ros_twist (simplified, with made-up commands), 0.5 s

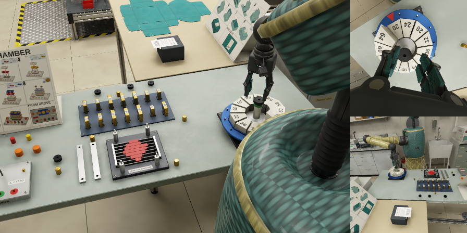R 566 -365 165, 0 0 -100, 84 54 0, 51. Base. Camera -159 391 899, 66 -39 -64, -51 -86 -1

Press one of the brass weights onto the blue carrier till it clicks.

twist: {linear: {x: 0.175, y: 0.127, z: 0.003}, angular: {x: 0.01, y: 0.01, z: 1.42}}
gripper: {position: 0.031}
cmd_vel: {linear: {x: 0.000, y: 0.000}, angular: {z: 0.000}}
